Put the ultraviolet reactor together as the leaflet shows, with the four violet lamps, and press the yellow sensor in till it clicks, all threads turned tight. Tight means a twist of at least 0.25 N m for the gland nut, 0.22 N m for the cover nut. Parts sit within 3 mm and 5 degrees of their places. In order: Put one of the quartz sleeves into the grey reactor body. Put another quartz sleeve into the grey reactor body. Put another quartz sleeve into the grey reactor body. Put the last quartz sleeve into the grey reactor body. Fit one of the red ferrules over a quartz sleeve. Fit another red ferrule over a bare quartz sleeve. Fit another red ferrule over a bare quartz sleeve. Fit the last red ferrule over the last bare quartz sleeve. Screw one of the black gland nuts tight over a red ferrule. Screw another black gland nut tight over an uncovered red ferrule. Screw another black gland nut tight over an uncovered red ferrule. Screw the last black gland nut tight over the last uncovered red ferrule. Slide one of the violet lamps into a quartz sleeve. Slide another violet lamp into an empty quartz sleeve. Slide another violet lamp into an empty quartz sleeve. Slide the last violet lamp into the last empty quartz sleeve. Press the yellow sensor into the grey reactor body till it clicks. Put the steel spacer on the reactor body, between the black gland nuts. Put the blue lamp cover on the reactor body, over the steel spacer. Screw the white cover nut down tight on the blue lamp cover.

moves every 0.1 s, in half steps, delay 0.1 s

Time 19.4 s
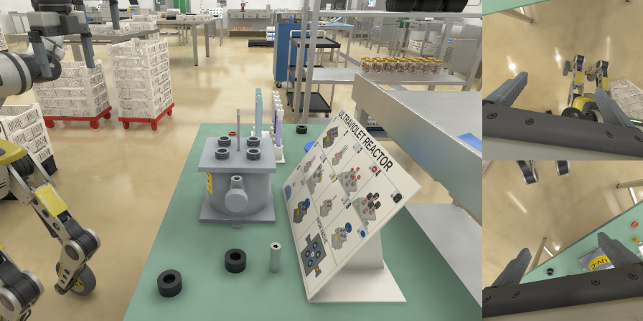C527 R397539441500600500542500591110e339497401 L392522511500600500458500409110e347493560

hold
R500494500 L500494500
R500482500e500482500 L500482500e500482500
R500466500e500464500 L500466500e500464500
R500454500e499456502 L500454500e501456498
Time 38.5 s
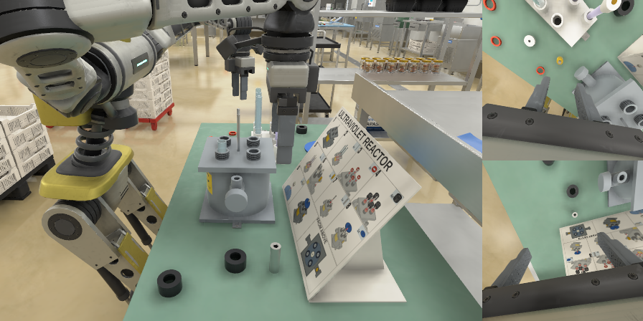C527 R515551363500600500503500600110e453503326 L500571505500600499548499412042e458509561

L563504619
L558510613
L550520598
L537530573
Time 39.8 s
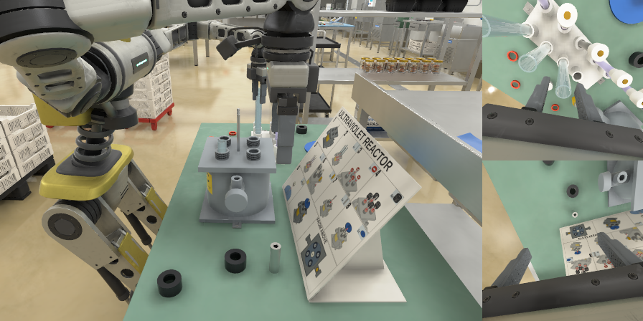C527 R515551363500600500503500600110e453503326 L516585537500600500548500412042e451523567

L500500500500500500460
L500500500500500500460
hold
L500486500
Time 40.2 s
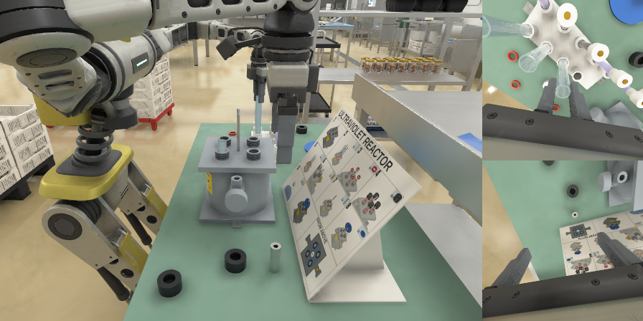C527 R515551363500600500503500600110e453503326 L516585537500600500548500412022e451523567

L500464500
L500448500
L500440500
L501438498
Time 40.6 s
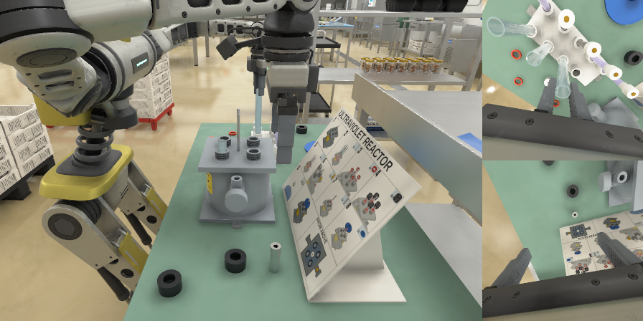C527 R515551363500600500503500600110e453503326 L516576537500600500548500412022e451522568

L499438496
L497434480500504500500
L497428455500508500500
L494428427500512500500
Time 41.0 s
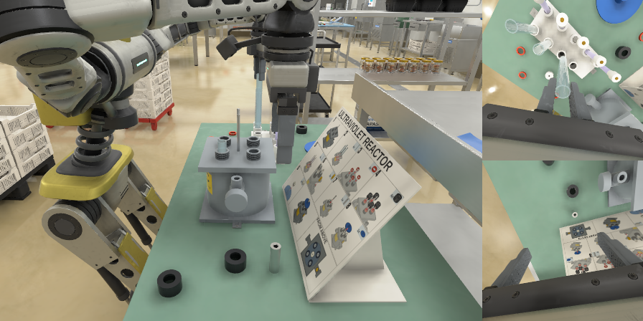C527 R515551363500600500503500600110e453503326 L516562534500600500546500411022e452518567

L493432404500514500500e537448467
L493440391500518500500e542444458
L492448387500520500500e543446452
L491454385500522500500e545450447
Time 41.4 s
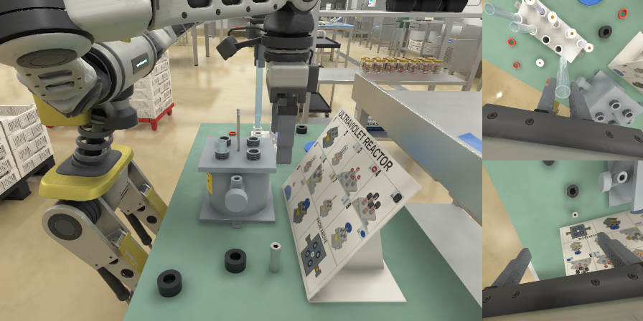C527 R515551363500600500503500600110e453503326 L514548512500600501535500406022e459508560

L491458383500522500500e547452439
L490464380498522499500e547456433
L490472378498522499500e545458426
L491480376498524499500e543462417
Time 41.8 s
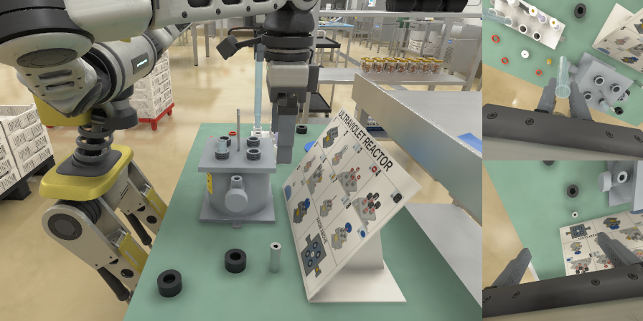C527 R515551363500600500503500600110e453503326 L512539486500600501519500402022e470497546

L491486376499524502500e543470411
L491492376500522500500e541476406
L491500376498520499500e535482402
L491504376498518499500e530490398
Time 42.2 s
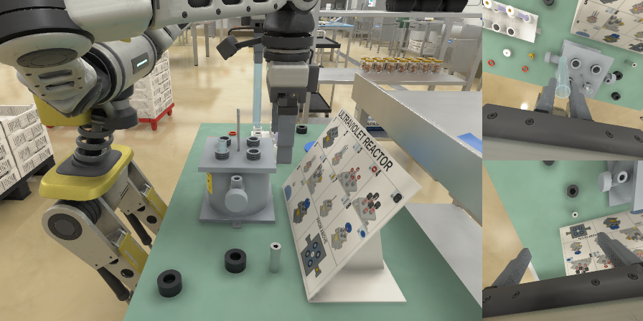C527 R515551363500600500503500600110e453503326 L510536458500600501501501400022e479489526

L492504379498516499500e525496395
L492504393498512499500e516498405
L495504419498508499500
L497502453
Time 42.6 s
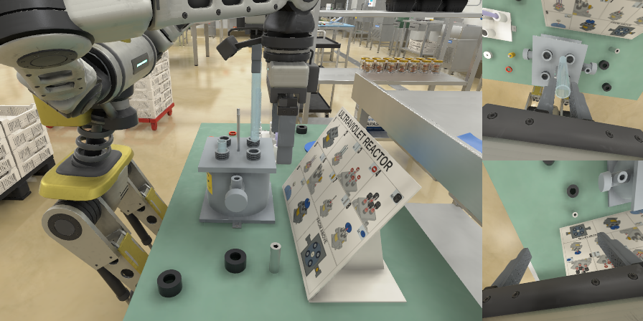C527 R515551363500600500503500600110e453503326 L508537436500600501491500400022e485488503

L499500481
hold
hold
L499516504
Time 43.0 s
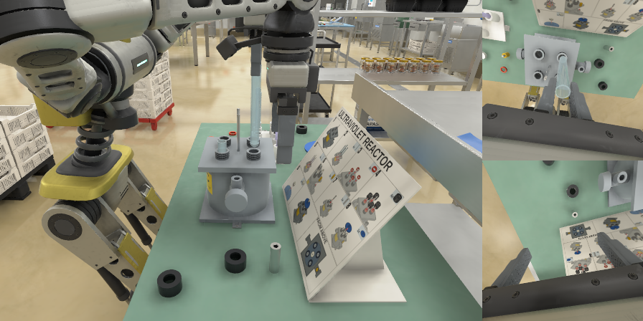C527 R515551363500600500503500600110e453503326 L508537429500600500490500401022e485488498

L498534506
L498542506
L499548502
L500568500
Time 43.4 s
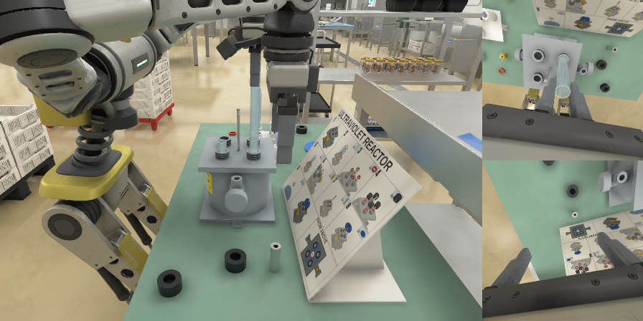C527 R515551363500600500503500600110e453503326 L507545430500600500490500401022e487490499

L502588501e517526499
L500598500
L500598500
L500596500
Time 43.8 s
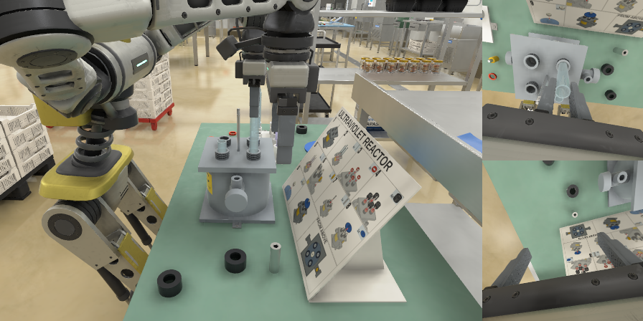C527 R515551363500600500503500600110e453503326 L508564430500600500490500401022e491497500

L500592500
L500572500e512526487
L499548502
L499522502
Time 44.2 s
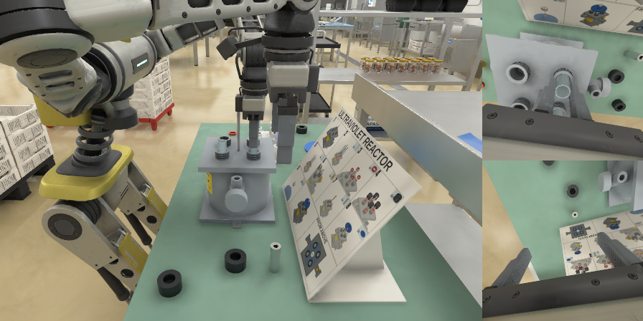C527 R515551363500600500503500600110e453503326 L508582430500600500489500401022e495505498

hold
L502502501
hold
L501502502502502501520
hold
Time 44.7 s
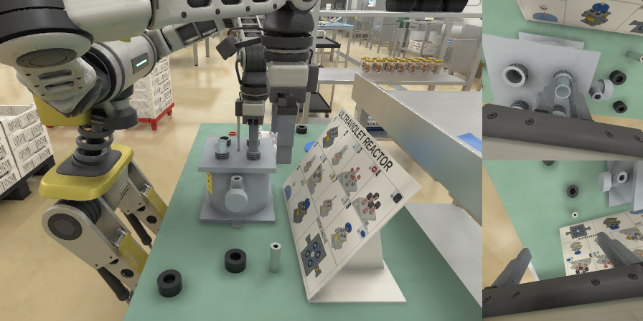C527 R515551363500600500503500600110e453503326 L508584430500600500489500401026e495506497

L500500500
hold
L501494498
L500476500
L499458502
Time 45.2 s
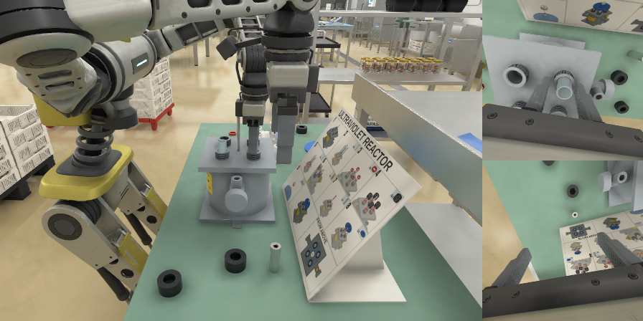C527 R515551363500600500503500600110e453503326 L508584430500600500489500401042e495506497

L501456517500498500500
L503464538500494500500
L506468573500490500500
L508466600500486500500e474476594
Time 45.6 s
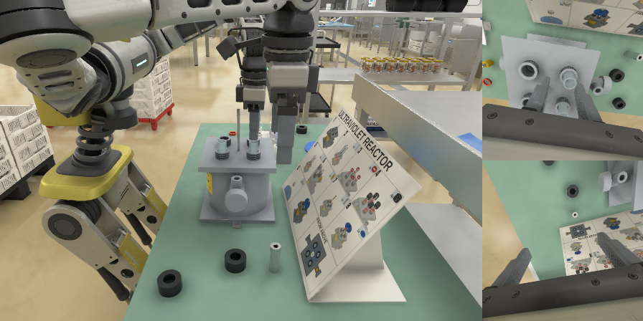C527 R515551363500600500503500600110e453503326 L508575434500600500491500400042e493502502

L508466613500484500500e465480604
L509468617500482500500e458488606
L510472622500478500500e450496604
L510474622502476501500e446504599
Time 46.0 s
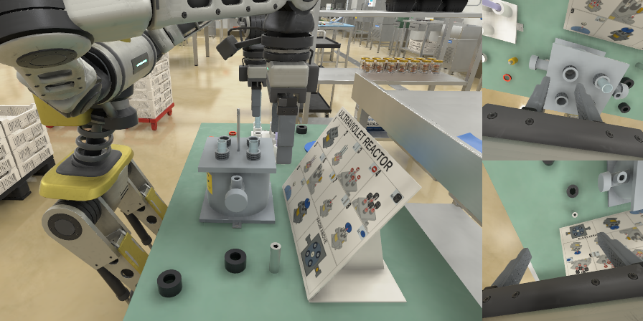C527 R515551363500600500503500600110e453503326 L509569454500600500501500400042e486498525

L510480622502476501500e443512592
L509486624502476501500e439520586
L511492624502476501500e437526579
L511496624502474501500e437532571
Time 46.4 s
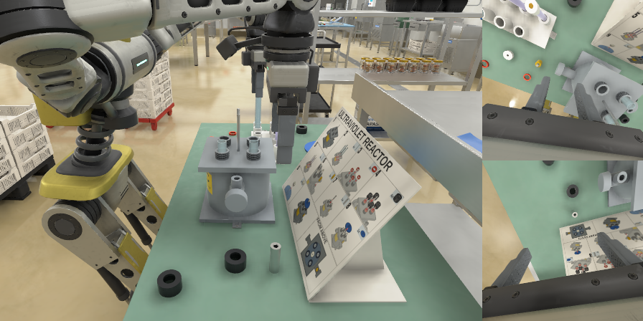C527 R515551363500600500503500600110e453503326 L512563485501600500521500402042e473500546

L510500626502474501500e439536563
L510508626502474501500e442540556
L511514624502476501500e447540545
L511518624502478501500e451542538
